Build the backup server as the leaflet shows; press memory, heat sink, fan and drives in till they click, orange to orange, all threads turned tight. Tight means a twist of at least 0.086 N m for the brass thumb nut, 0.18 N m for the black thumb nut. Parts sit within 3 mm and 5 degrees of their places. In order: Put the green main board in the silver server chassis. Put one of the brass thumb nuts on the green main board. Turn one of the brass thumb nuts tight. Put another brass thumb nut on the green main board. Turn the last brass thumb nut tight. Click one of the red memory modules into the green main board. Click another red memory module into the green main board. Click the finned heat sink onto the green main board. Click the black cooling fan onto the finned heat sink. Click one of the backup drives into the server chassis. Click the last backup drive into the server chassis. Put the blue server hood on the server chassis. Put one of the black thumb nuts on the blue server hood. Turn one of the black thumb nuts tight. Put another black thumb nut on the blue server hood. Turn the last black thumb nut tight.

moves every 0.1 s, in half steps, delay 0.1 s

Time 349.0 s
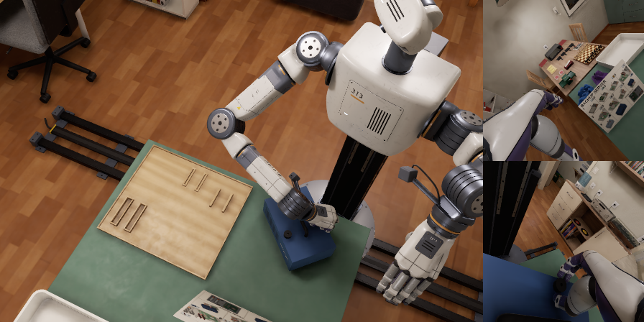C559 R575846398505600501595495530028t514526624i524568625m506568625r491540561l478539555e501789446 L585724322500600500562500578096t515512623i521394624m504394625r487393622l472396602e669722335

R503498498502376499500r500501503l501500502
R503498498503376501500r500500502l501499502
R502500499501410502500l500500502
R502498499501458502500r500499501l500500502
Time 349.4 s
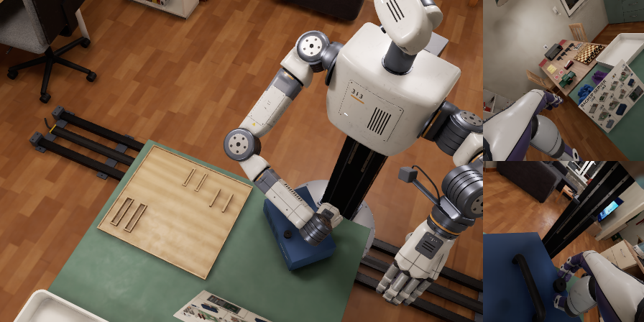C559 R575846398503600505541495591029t515525624i524569625m506569625r490541565l479539558e515784428 L585724322500600500562500578096t515512623i521394624m504394625r487393622l472396602e669722335

R498500501r500499501
hold
hold
R501500502500498500500t500503501i499495500m500495500
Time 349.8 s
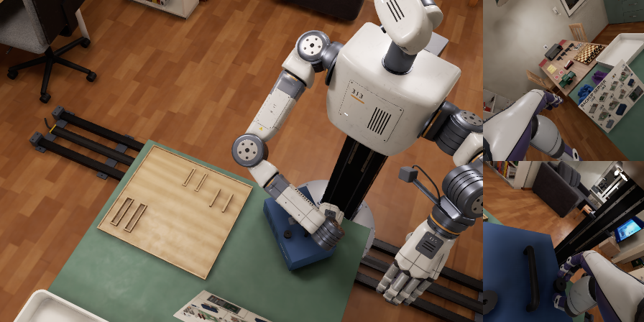C559 R575846398502600505532495595029t515525624i524569625m506569625r490540566l479539560e515784427 L585724322500600500562500578096t515512623i521394624m504394625r487393622l472396602e669722335

R500500504
Rt500504500m500495500
R498502501499508503500t500505500i501500500m500495500
R498502501499548503500t500505500i500501500m500499500e470506531
